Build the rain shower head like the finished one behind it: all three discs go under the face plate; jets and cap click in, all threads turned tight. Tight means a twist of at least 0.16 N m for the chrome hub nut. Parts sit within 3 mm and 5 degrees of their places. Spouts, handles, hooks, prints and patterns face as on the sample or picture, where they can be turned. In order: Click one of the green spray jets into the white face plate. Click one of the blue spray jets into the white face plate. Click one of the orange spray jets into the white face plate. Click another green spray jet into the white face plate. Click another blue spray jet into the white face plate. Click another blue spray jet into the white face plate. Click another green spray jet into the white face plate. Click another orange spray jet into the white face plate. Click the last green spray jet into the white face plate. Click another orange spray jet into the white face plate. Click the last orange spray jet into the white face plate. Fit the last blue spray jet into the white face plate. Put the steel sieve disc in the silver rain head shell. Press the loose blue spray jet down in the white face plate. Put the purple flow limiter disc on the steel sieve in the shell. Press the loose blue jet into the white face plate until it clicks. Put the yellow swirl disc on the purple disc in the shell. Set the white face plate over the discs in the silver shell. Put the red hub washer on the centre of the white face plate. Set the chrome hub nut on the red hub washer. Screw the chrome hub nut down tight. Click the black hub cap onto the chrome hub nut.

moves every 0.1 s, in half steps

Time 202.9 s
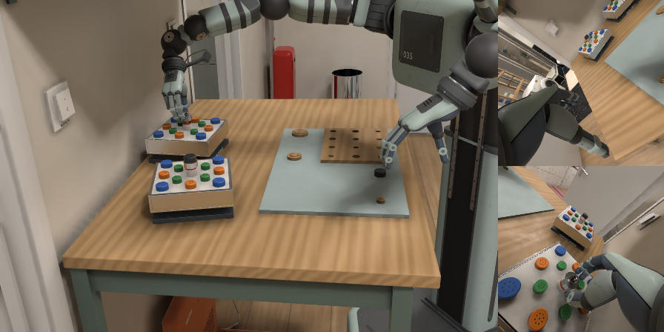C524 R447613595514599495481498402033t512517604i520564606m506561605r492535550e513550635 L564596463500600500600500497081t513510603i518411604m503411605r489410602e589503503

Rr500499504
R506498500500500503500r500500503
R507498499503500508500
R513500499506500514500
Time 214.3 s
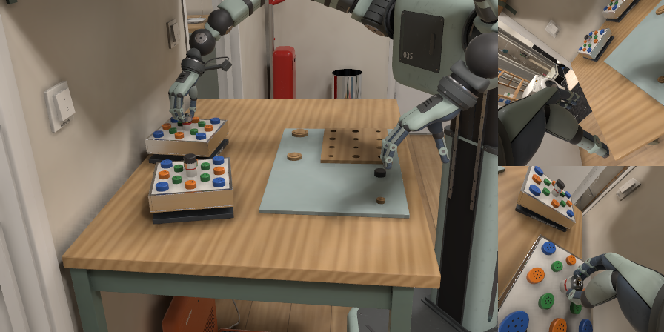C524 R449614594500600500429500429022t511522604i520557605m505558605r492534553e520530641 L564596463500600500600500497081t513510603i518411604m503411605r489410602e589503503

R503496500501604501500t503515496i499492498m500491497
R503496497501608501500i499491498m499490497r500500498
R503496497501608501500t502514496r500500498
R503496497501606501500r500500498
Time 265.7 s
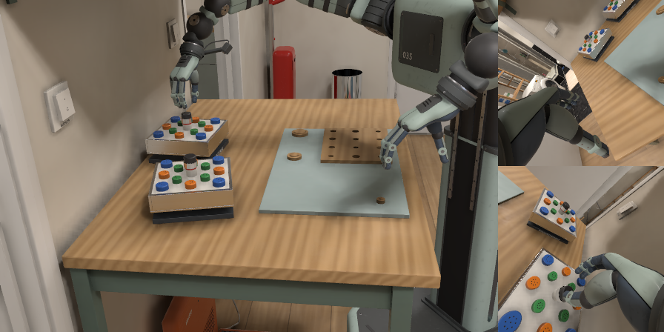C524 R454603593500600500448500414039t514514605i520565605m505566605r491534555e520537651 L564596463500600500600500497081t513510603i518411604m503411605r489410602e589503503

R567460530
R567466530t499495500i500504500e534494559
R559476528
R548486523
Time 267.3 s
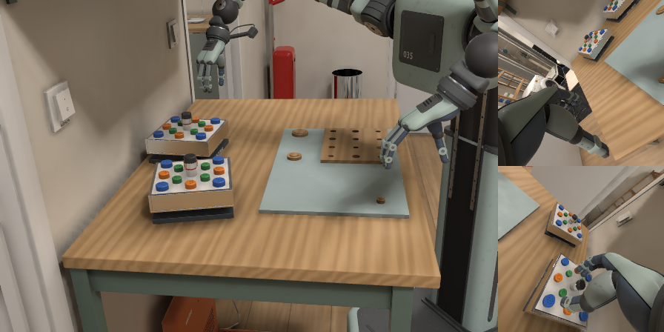C524 R469596600500600500448500414050t513508605i520571605m505570605r491534555e530536668 L564596463500600500600500497081t513510603i518411604m503411605r489410602e589503503

done
